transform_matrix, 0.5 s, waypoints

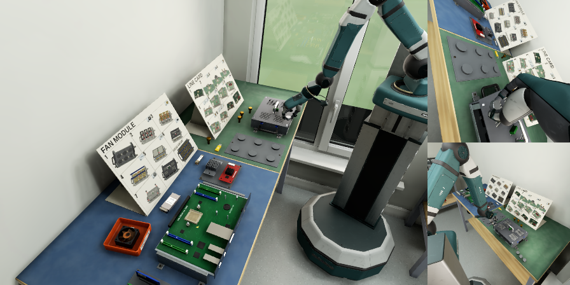R 296 -385 91, -16 -16 -97, 74 -67 -1, 9, tips 15 31 124, 16 66 125, 6 45 63. Base. Camera 1377 136 832, -57 -54 -62, -69 73 0
matrix: 0.649 0.745 -0.157 0.296 0.727 -0.667 -0.164 -0.385 -0.227 -0.008 -0.974 0.091; gripper: 0.009; thumb: 0.015 0.031 0.124; index: 0.016 0.066 0.125; middle: 0.006 0.045 0.063
base: 0.000 0.000 0.000

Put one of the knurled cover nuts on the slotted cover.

matrix: 0.642 0.753 -0.146 0.306 0.734 -0.658 -0.170 -0.382 -0.224 0.002 -0.975 0.075; gripper: 0.000; thumb: 0.017 0.041 0.121; index: 0.017 0.056 0.122
